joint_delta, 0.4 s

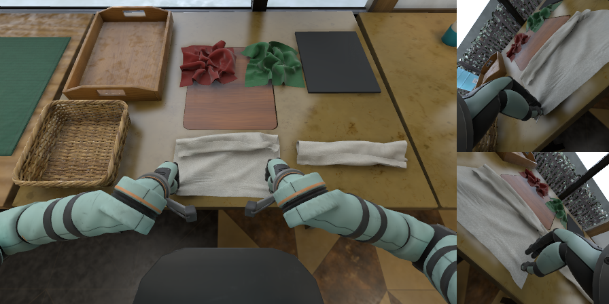R joints 29 34 -53 139 51 -134 117, 345 -102 32, -3 0 -100, 100 0 -3, 18, tips 12 24 105, 19 52 108, 3 56 107. L joints 32 43 -57 143 53 -129 121, 336 126 32, -3 0 -100, -100 0 3, 0, tips 12 -30 105, 15 -41 105, 4 -40 105. Torso joints 194. Base. Head 0 52. Camera 161 0 543, 46 0 -89, 0 -100 0

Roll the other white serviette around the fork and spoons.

R504508489493477524494518t500492500i499511498m500507499 Lt502484494i501510496m500504498 B500500500 E500500
